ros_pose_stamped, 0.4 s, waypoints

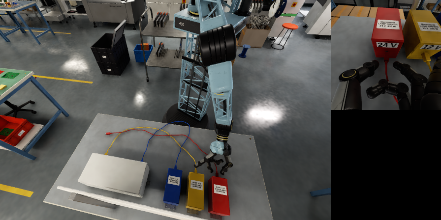R 585 522 856, 67 35 -66, 46 -89 0, 38, tips 0 -31 176, 30 127 155, 0 30 178, -30 -25 119. Base. Camera 947 441 1712, -48 -40 -78, -62 78 -2
pose: {position: {x: 0.5850, y: 0.5224, z: 0.8555}, orientation: {x: -0.884, y: -0.218, z: -0.402, w: 0.097}}
gripper: {position: 0.0377}
thumb: {thumb_x: 0.0000, thumb_y: -0.0308, thumb_z: 0.1759}
index: {index_x: 0.0303, index_y: 0.1269, index_z: 0.1550}
middle: {middle_x: 0.0000, middle_y: 0.0302, middle_z: 0.1783}
ring: {ring_x: -0.0303, ring_y: -0.0253, ring_z: 0.1188}
base: {forward: 0.0000, left: 0.0000, turn_left: 0.000}

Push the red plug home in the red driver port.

pose: {position: {x: 0.5849, y: 0.5221, z: 0.8553}, orientation: {x: -0.884, y: -0.218, z: -0.401, w: 0.097}}
gripper: {position: 0.0181}
thumb: {thumb_x: 0.0000, thumb_y: -0.0178, thumb_z: 0.1769}
index: {index_x: 0.0303, index_y: 0.1275, index_z: 0.1543}
middle: {middle_x: 0.0000, middle_y: 0.0232, middle_z: 0.1803}
ring: {ring_x: -0.0303, ring_y: -0.0250, ring_z: 0.1185}
base: {forward: 0.0002, left: 0.0000, turn_left: 0.000}
